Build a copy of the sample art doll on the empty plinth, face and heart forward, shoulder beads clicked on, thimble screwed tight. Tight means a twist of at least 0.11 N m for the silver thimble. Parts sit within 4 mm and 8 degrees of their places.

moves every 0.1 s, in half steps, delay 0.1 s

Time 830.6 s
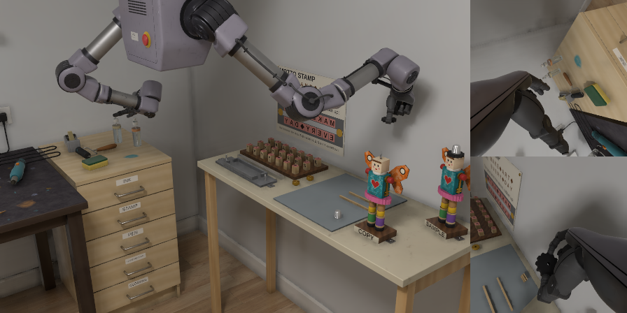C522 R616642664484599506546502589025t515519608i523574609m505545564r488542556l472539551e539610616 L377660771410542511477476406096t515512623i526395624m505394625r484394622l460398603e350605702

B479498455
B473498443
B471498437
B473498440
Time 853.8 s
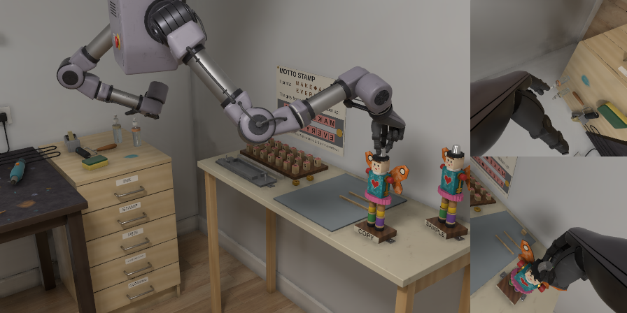C522 R595644609499600500574501567015t514532624i522563625m505562624r489540561l473538555e504615583 L391660774416542534453476415096t515512623i526395624m505394625r484394622l460398603e348605714

R502502501501610498500
R502502501498610499500r500501498l500501498
R502502501498608499500
R502500501498610499500
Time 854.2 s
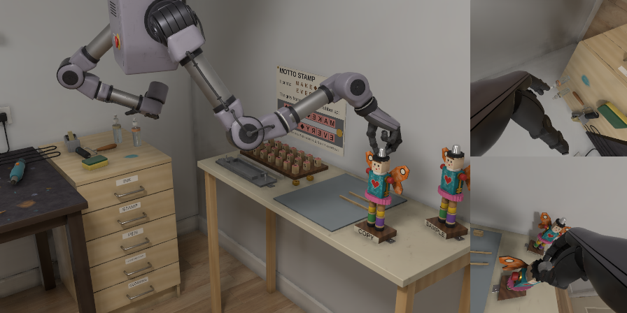C522 R595644609499600501600501496015t515532624i522563625m505562624r488541558l473538553e496624596 L391660774416542534453476415096t515512623i526395624m505394625r484394622l460398603e348605714

R502502501497610501500r500501499l500501499
R502502501497608501500
R502502501497610501500
R500502500497610501500
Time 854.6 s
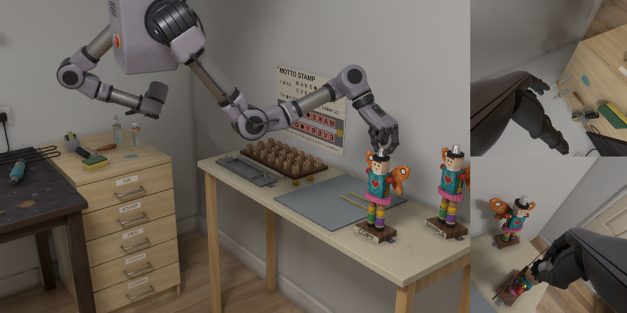C522 R595644609500600502569501427015t515532624i522563625m505562624r488542557l472539552e500622614 L391660774416542534453476415096t515512623i526395624m505394625r484394622l460398603e348605714

R502502501499610502500
R502502501499610502500
R500500500499606502500
R498500499498590503500
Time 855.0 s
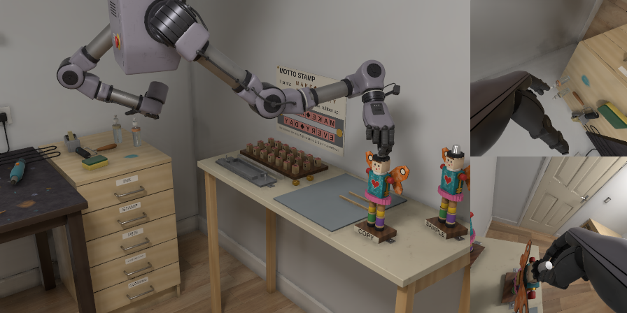C522 R596644609501600501497501400015t514532624i522563625m505562624r488542556l472540552e513609624 L391660774416542534453476415096t515512623i526395624m505394625r484394622l460398603e348605714

R499500497498568503500t503512496r500501499l500501499
R498500499499538502500
R498500499500514500500
hold
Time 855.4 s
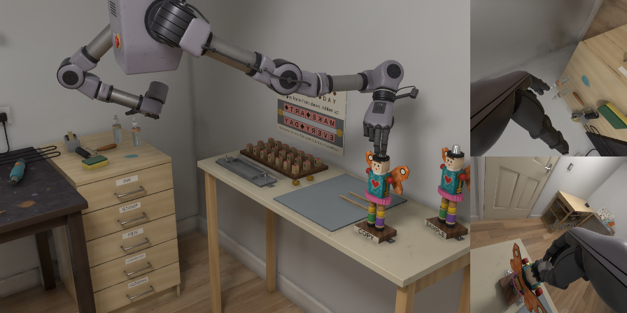C522 R596644609501600500458500409015t515532624i522563625m505562624r488543556l472540551e525593627 L391660774416542534453476415096t515512623i526395624m505394625r484394622l460398603e348605714

hold
Rt502509498i500496499m500496499
Rt501503500i500498500m500499500
Rt500499500i500501500m500501500
R500502500500496500500
R500502500500476500500i500501500m500501500
R500502500500452500500t500499500i500501500m500501500
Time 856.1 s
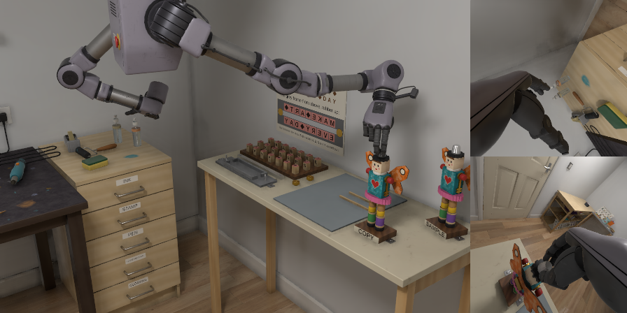C522 R596644608501600500460501408019t515530624i522564625m505563625r488543556l472540551e523595626 L391660774416542534453476415096t515512623i526395624m505394625r484394622l460398603e348605714

R499502502500424500500t500498500i500502500m500502500
R501500503500404500500i500501500m500502500
R499500502500392500500
R500500500499392497500t500499500i500501500m500501500r500498504l500499503
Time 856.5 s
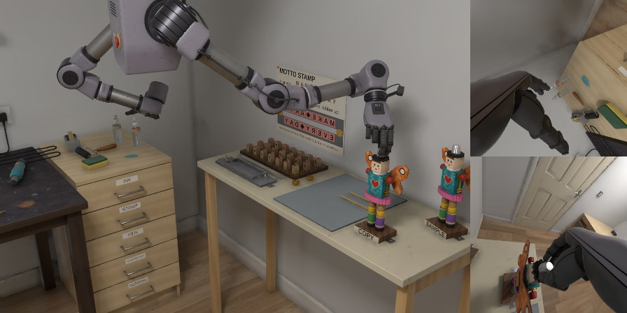C522 R596644609500600501507501400022t515529624i522566625m505565625r488543556l472540551e514609624 L391660774416542534453476415096t515512623i526395624m505394625r484394622l460398603e348605715

R499500497499390497500t500499500m500501500r500497506l501498505
R498500499500394500500t500498500r500497507l501498506
R500498500500392500500i500501500r500499506
R500500500501392498500l500499503
